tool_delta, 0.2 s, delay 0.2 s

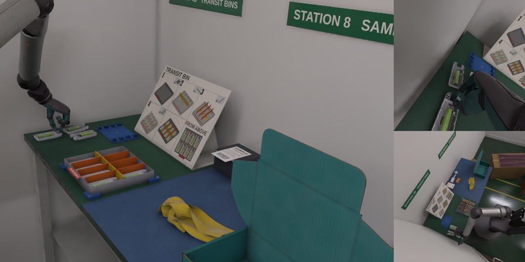R -514 616 1521, -10 100 1, 83 7 55, 1, tips 15 35 124, 16 58 126, 6 43 74, -10 40 66, -21 39 60. Base. Camera 651, 2 37 93, 100 -5 0

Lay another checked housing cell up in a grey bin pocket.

R499495507501500500499t500500500i500500500m500500500r500500500l500500500
